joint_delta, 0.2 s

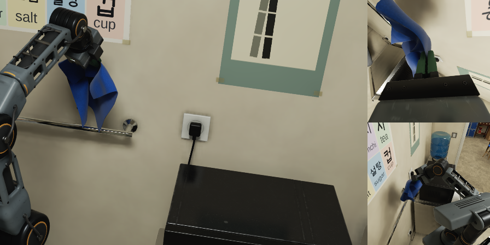R joints -26 -25 88 5 69 -85, 345 158 1418, 63 40 -66, 66 18 73, 2. Torso joints 495. Camera -411 -1081 1874, 62 68 -39, 77 -63 11

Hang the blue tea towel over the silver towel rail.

R376494515441441530498
